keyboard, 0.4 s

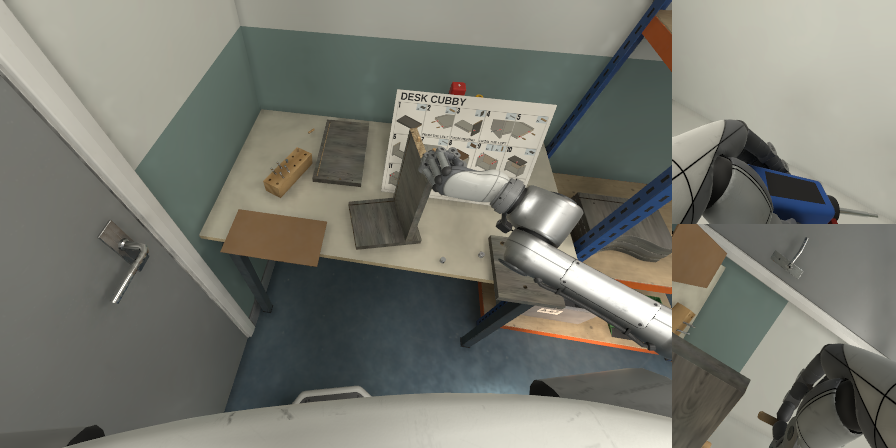R 198 436 469, -27 0 96, -96 -9 -27, 0, tips 18 42 123, 20 59 124, 7 48 70, -11 45 62. L -28 -179 600, -57 59 57, -8 65 -75, 35, tips 14 -24 133, 23 -75 136, 7 -75 136, -12 -67 132. Base. Head -5 56. Camera 1571, 0 83 56, 100 0 0

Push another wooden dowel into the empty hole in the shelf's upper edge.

R> a1 f9 w1 q14 L> x15
